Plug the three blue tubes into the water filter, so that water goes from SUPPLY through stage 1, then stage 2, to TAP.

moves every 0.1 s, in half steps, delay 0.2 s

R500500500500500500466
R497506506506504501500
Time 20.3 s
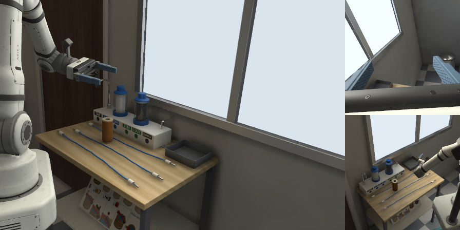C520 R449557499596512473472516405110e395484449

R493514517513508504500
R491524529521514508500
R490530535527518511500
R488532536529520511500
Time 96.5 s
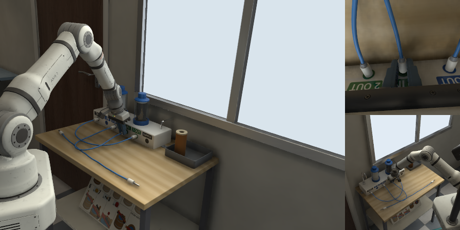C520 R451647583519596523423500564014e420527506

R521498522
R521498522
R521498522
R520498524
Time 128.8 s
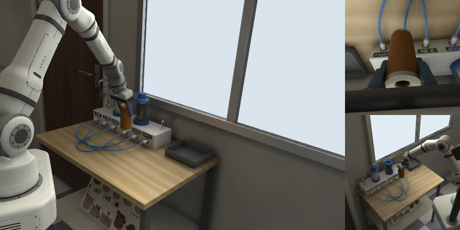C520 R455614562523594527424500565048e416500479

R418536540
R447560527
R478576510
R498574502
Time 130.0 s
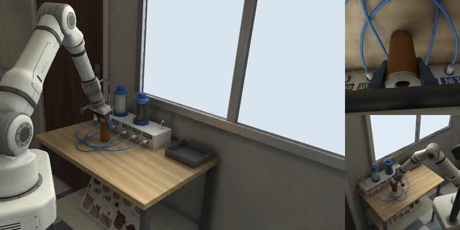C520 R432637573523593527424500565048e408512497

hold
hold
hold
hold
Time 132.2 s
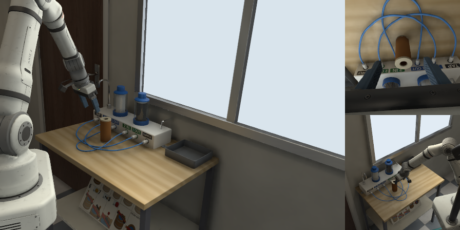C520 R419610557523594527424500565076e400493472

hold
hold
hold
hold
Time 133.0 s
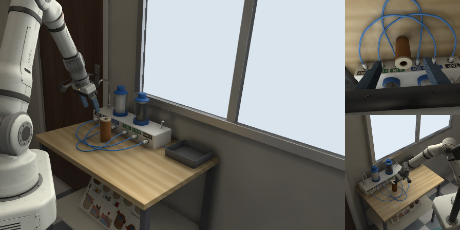C520 R419610557523594527424500565076e400493472

done
